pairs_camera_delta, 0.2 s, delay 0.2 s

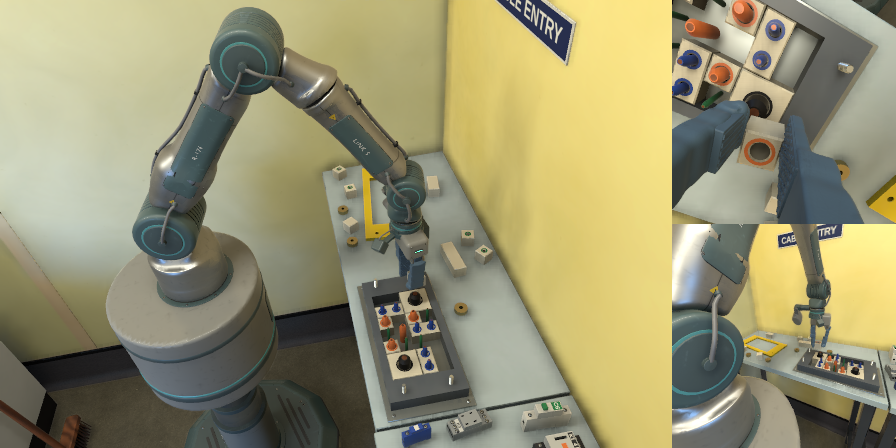R 159 106 1158, 11 72 68, -31 -63 72, 29. Base. Camera 973, -11 -74 -67

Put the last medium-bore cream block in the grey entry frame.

position x=-34 y=+64 z=-57 rotation rx=+0.7 ry=+7.0 rz=+6.4 grip=-28 | base forward=+0 left=+0 turn_left=+0.0
